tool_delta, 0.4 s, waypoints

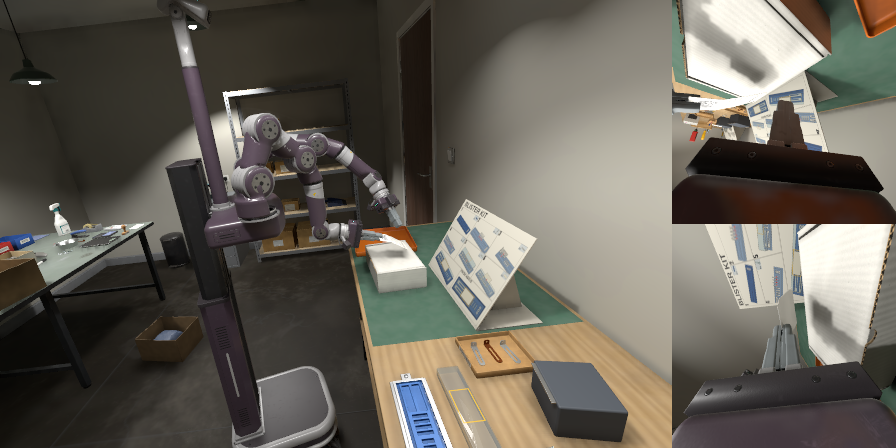R 115 450 1126, 96 26 6, -26 97 -1, 0. L 207 444 1232, 36 77 -52, 83 -1 56, 0. Base. Camera 618, -4 32 95, 99 11 0

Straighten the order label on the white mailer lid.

R498512504500500500499 L497496512500500500500 B500500500
